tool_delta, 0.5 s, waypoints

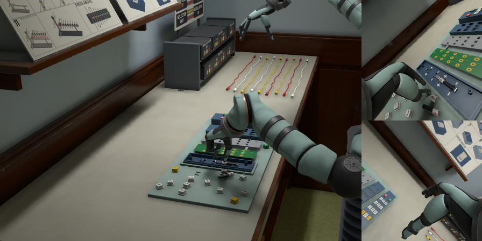R 243 335 1575, 0 100 0, -96 0 30, 81, tips 13 -10 103, 18 89 104, 3 90 105. L 94 574 1177, 9 98 15, 84 0 -54, 5, tips 13 -27 104, 13 -52 105, 6 -37 62. Base. Camera 1429, -1 37 93, 100 2 0

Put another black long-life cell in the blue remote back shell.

R500500500 L491532493487501576503t500502500i500498500m500500500 B500500500
